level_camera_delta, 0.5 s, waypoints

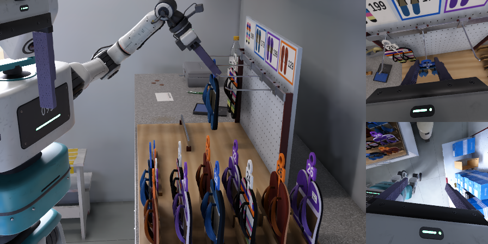R -231 228 612, 0 100 0, -28 0 -96, 128. L 112 377 1462, 63 77 6, 9 0 -100, 50. Base. Camera 1572, 0 36 93, 100 -1 0

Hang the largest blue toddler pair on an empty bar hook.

R500500500500500500500 L578504507500500499495 B500500500
